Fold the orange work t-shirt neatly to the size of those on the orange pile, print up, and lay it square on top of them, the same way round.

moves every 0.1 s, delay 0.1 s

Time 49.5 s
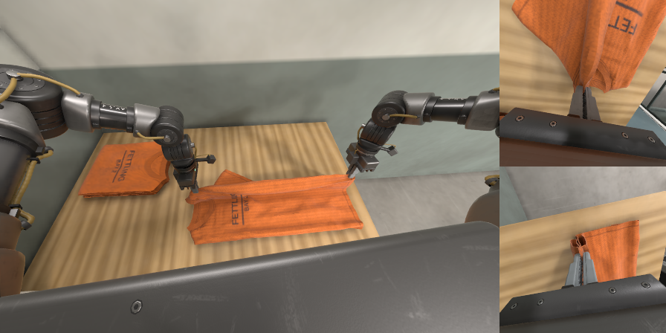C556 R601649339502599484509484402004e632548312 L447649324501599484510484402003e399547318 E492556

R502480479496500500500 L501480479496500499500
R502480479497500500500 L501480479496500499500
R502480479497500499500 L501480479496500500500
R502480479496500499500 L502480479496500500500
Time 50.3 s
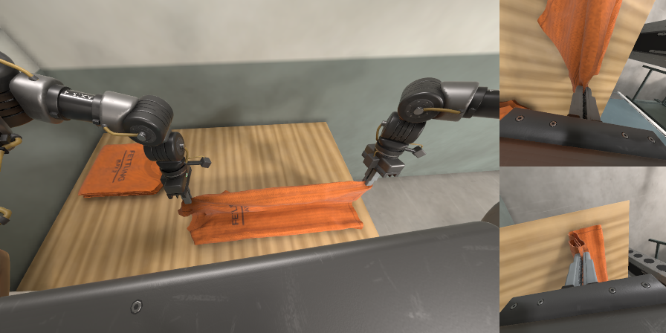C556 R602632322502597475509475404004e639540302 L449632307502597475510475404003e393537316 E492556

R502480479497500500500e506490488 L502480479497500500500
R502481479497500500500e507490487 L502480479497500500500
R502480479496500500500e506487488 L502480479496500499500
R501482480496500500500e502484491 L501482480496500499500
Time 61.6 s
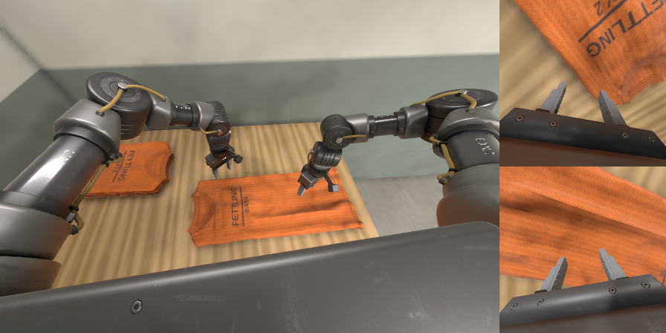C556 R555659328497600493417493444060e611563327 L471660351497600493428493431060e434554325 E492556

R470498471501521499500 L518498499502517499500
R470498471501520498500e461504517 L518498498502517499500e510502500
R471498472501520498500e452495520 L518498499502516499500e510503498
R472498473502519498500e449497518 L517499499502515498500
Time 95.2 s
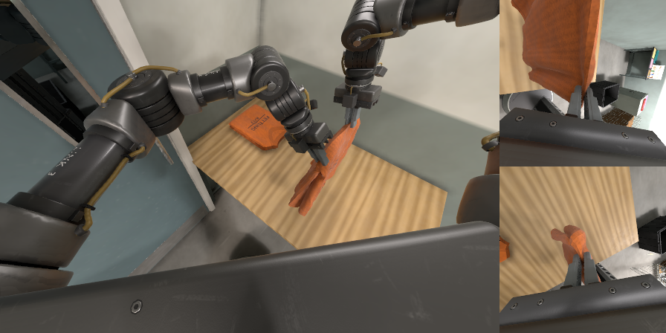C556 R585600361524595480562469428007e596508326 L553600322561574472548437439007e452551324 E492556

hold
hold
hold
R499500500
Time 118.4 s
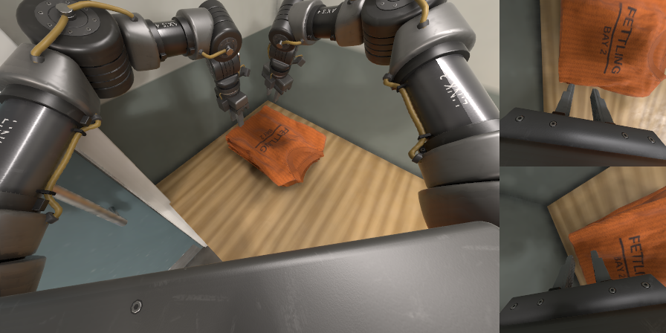C556 R524606409496595530563526427031e560523339 L490606372513599508566497425031e439528322 E492556

R520487478493500497500 L518488480496500494500
R520489478493500497500 L518488480497500494500
R521490477493499497500 L519490478497500494500e493495499
R521491477493499497500 L517491479497500495500
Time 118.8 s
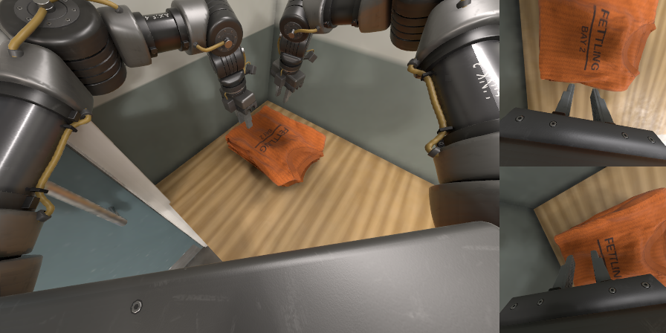C556 R533600398499598520564516425031e567515336 L498601363522598503565487425031e434526322 E492556

R515492478494500497500 L513492480497500495500
R512493481495500498500 L511493482497500495500
R508495485496500498500 L506497486497499495500
R503496490497500498500 L502499490
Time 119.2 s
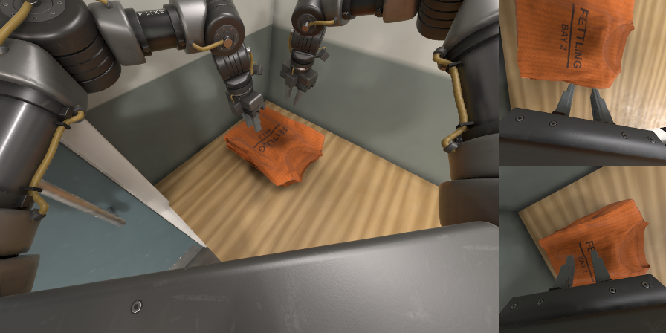C556 R539598391502599513565509425031e572511334 L504598355527596499564481426031e432526322 E492556

R499498495 L496500496
R494499499 L493500499499500498500
R493499501499500499500
hold
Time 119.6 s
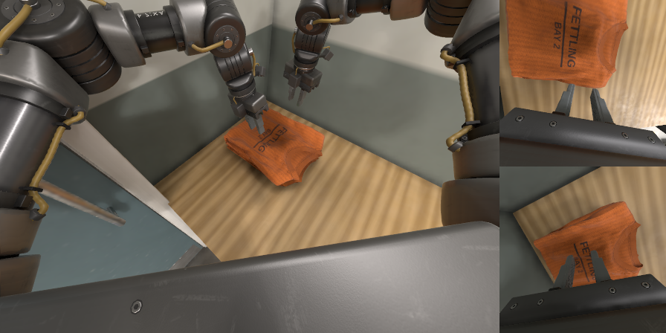C556 R541597389502599512565507424031e573510333 L505598354528596498564480426031e431526323 E492556

hold
R493499500 L494500504500500500500
L497501508501500501500
L502501511501500504500
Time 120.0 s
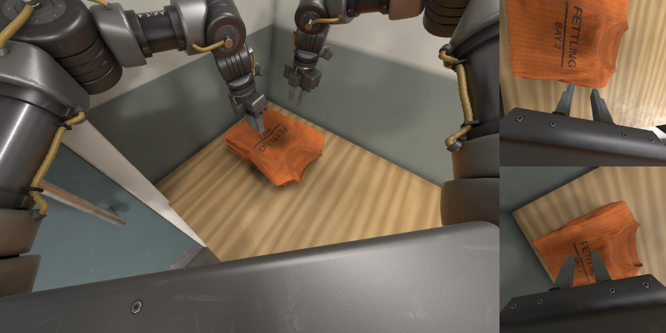C556 R541597389503599511565507424031e574510334 L506598355528596498564480426031e433526323 E492556

L508501514501500506500e533489495
L509502514501501507500e533489494
R505501500 L504501513502501506500e525490494
L496501512503500505500e516495496
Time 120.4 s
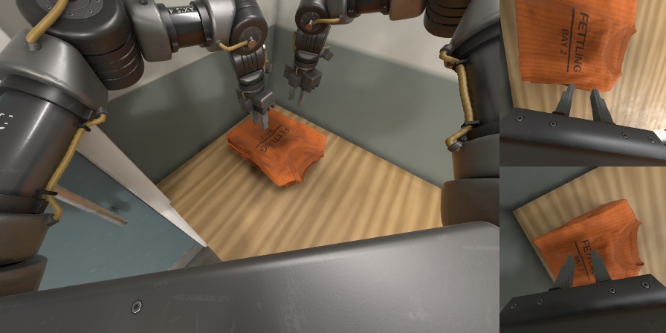C556 R541598389503599511565506424031e574510333 L509599360520598499565486425031e445523320 E492556

L489501512503500504500
R496499500 L486502513503500503500
L487503514503500503500
L487504515503500504500
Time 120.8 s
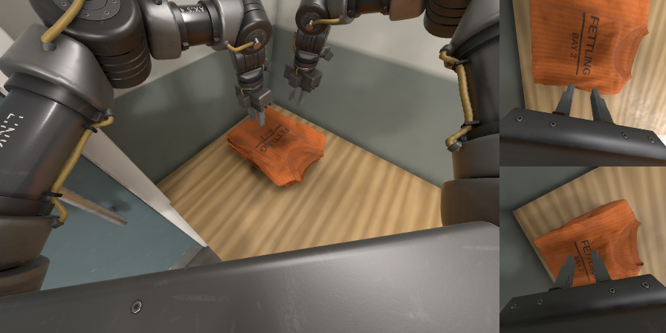C556 R542597389503599511565506424031e576511333 L506599365515599503565492424031e451522319 E492556

L486504515503500504500
L484503516503500504500
L483503515503500503500
L486503512503500502500
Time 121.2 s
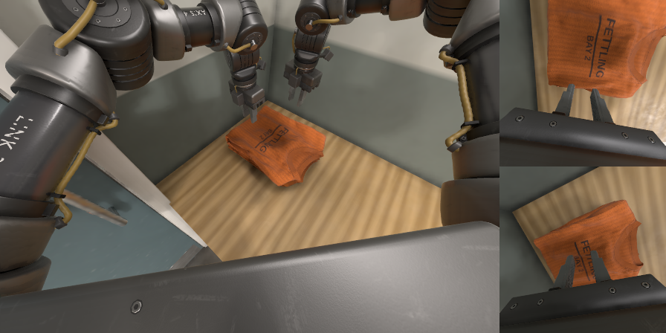C556 R542597389503599511565506424031e575511333 L499601372510599507565499424031e452522319 E492556

L489503509502500502500
L494501504
hold
hold
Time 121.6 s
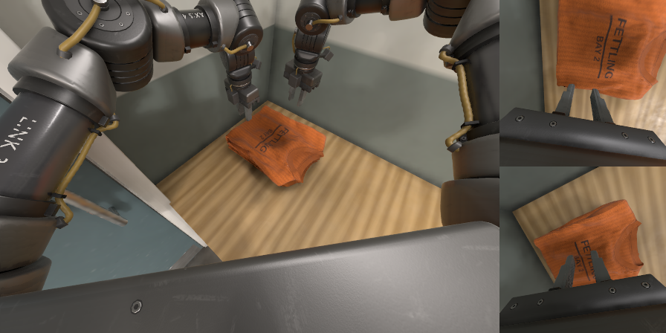C556 R542598389503599511565506424031e575511333 L495602375508599509565502424031e452523320 E492556

hold
R499500495500500500519
R499501489
R500502483499499500500
R500502478
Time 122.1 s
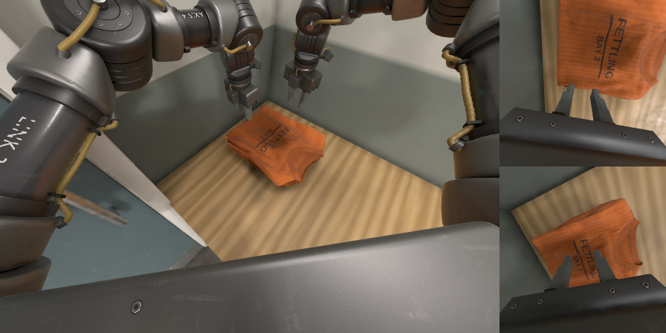C556 R541598387503599511565506424047e577510333 L495602375508599509565502424031e452523320 E492556

R498503472499498500500
R497504467498498500500
R496506465498498499500
R495507464498499499500
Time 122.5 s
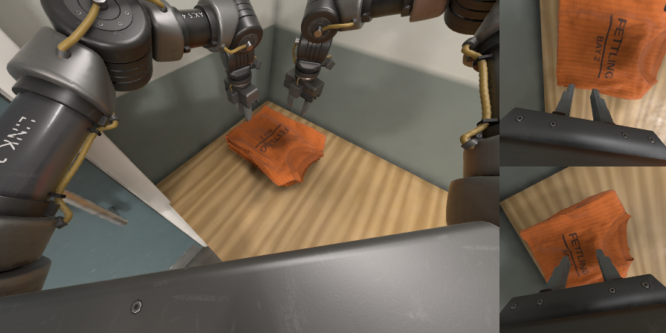C556 R540599374503600509567505426050e583508331 L495602375508599509565502424031e452523320 E492556

R492507465498498500500
R492507466497498500500
R490508466497498500500
R489509468
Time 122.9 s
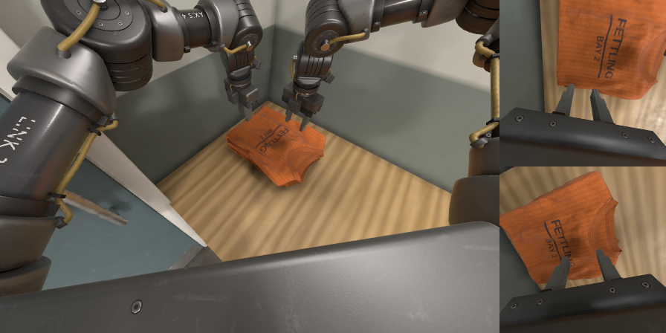C556 R538602362503600507569503428050e585509330 L495602375508599509565502424031e452523320 E492556

R487509469498498500500
R486509471498498500500
R484510472498498500500
R483511472498499501500
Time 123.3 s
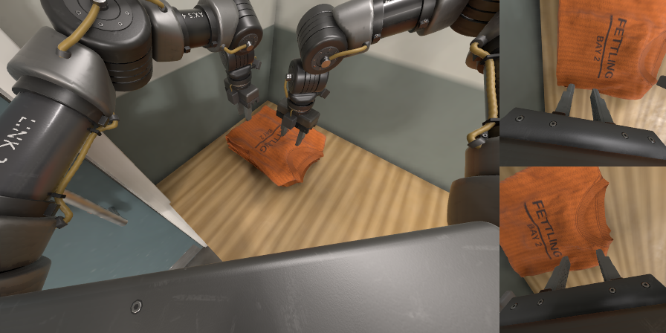C556 R533606349503600505571501429050e584510331 L495602375508599509565502424031e452523320 E492556

R483512472498499501500
R482512472499499501500
R480513473499498501500
R479514473
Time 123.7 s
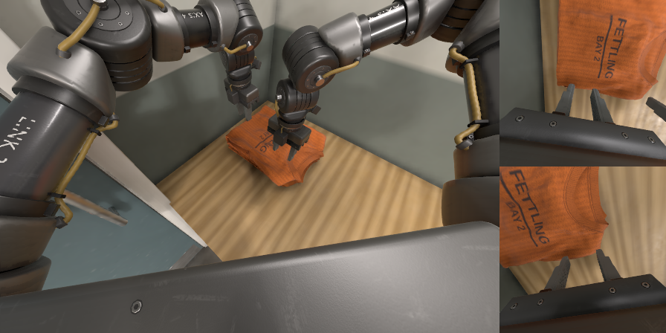C556 R524611336502600503572500431050e575513334 L495602375508599509565502424031e452523320 E492556

R478514474499499501500
R479513476499499501500
R481512481499499501500
R484511484499499501500
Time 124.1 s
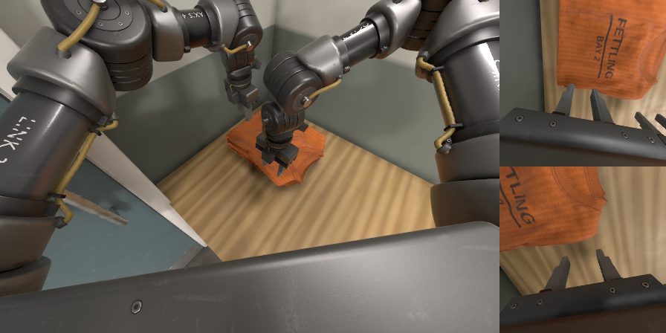C556 R516617325501600501573500432050e565518337 L495602375508599509565502424031e452523320 E492556

R488508488499499501500
R491505492
R495503496
hold
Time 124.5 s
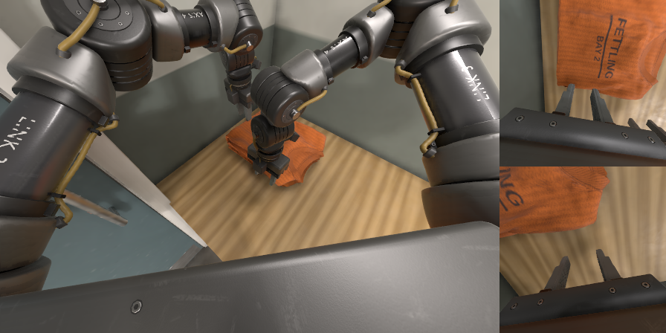C556 R511620321500600500574500433050e561520338 L495602375508599509565502424031e452523320 E492556

hold
hold
R500504500
R500510500500499500500e496505501
R500516501500498500500
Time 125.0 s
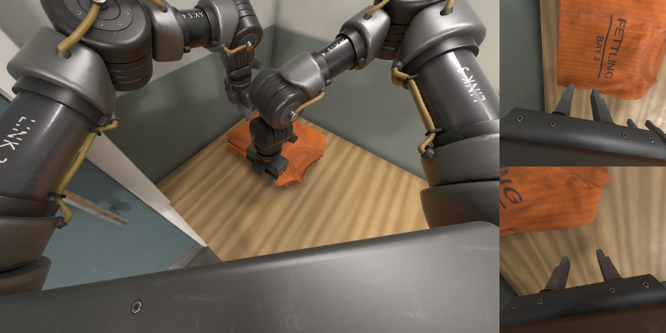C556 R511621321500600500574500433050e560521338 L495602375508599509565502424031e452523320 E492556

R501519502500498500500 L500500500
R502521503499498500500
R502521504500498500500
R503520504500498500500
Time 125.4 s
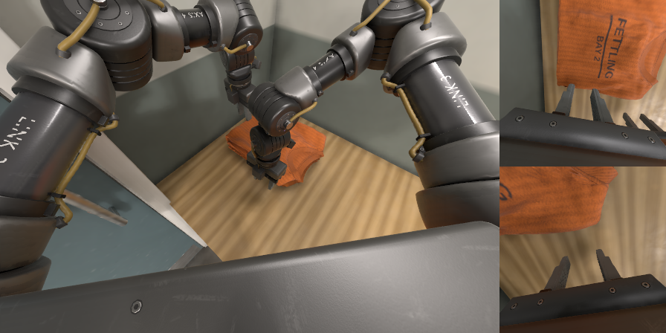C556 R511629322500600500576500435050e559526340 L496601375508599509565502424031e452523320 E492556

R503519505500498500500
R505518507
R507517508
R508513508
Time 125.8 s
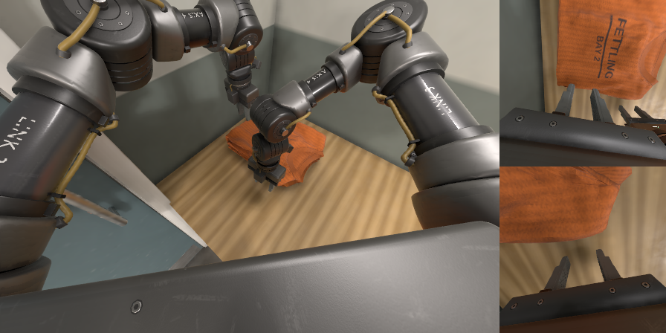C556 R512637324500600500578499437050e560533341 L496601375508599509565502424031e452523320 E492556

R506509506
R503505504
hold
hold
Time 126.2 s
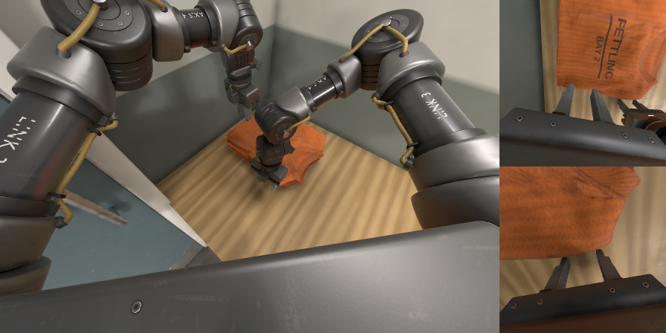C556 R515641327500600500577500437050e562537341 L495601375508599509565502424031e452523320 E492556

hold
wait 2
R501499501
R502499502
R503499503
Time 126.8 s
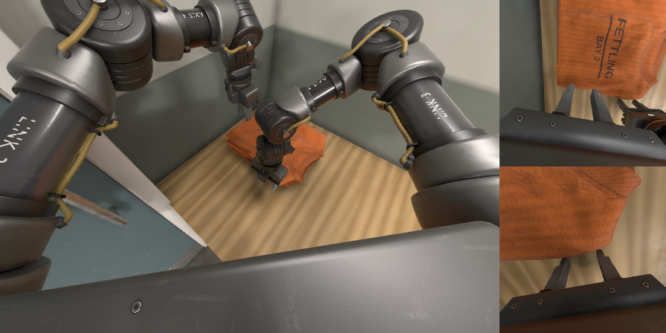C556 R515641327500600500578500437050e563537341 L495601375508599509565502424031e452523320 E492556

R503499504
R503499504
R503499504
R504499505
